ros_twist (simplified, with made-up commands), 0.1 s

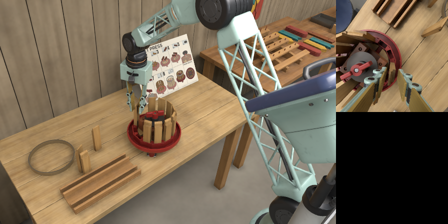R 831 27 181, 0 0 -100, 87 50 0, 32. Base. Camera -66 687 1096, 55 -53 -64, -66 -75 6

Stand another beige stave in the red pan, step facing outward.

twist: {linear: {x: -0.001, y: 0.000, z: 0.056}, angular: {x: 0.00, y: 0.00, z: 0.00}}
gripper: {position: 0.032}
cmd_vel: {linear: {x: 0.000, y: 0.000}, angular: {z: 0.00}}
